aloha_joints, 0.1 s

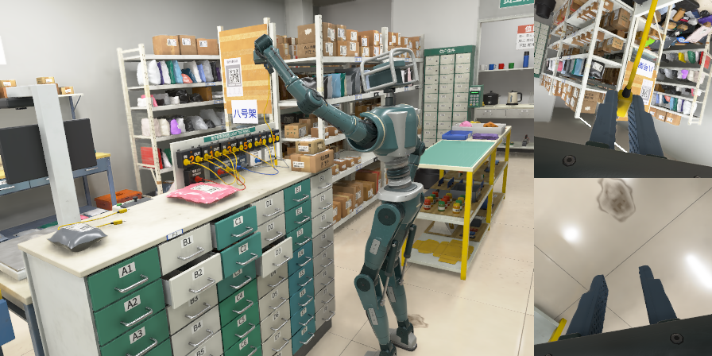R joints 2 57 -85 80 -164 25 -81, 93 -379 583, -1 -1 -100, 44 90 -1, 34. L joints 142 54 -85 43 136 -100 -34, 445 381 1577, 51 -76 -40, 83 56 0, 13. Torso joints 486. Base. Camera -743 1847 1515, 63 -74 -24, -77 -63 -6
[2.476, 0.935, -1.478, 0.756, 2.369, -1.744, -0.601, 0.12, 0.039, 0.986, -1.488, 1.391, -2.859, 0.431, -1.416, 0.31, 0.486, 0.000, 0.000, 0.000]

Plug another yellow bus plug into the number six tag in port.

[2.479, 0.961, -1.487, 0.765, 2.333, -1.814, -0.620, 0.00, 0.039, 0.986, -1.488, 1.391, -2.859, 0.431, -1.416, 0.31, 0.486, 0.000, 0.000, 0.000]
